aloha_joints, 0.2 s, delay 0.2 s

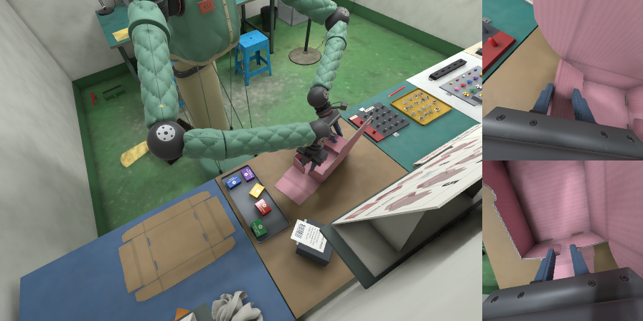R joints 66 37 -89 94 69 -78 -29, 775 -145 74, 0 0 -100, 100 -4 0, 29. L joints 55 36 -85 105 17 -69 81, 787 66 75, 66 -4 -75, -2 -100 3, 37. Torso joints 838. Base. Camera 990 -685 905, -45 37 -81, 73 68 -9
[0.957, 0.623, -1.491, 1.835, 0.295, -1.202, 1.411, 0.34, 1.156, 0.652, -1.559, 1.640, 1.212, -1.355, -0.506, 0.26, 0.838, 0.000, 0.000, 0.000]

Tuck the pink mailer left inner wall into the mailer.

[0.957, 0.623, -1.490, 1.835, 0.298, -1.202, 1.409, 0.34, 1.149, 0.645, -1.564, 1.628, 1.209, -1.353, -0.509, 0.20, 0.837, 0.000, 0.000, 0.000]
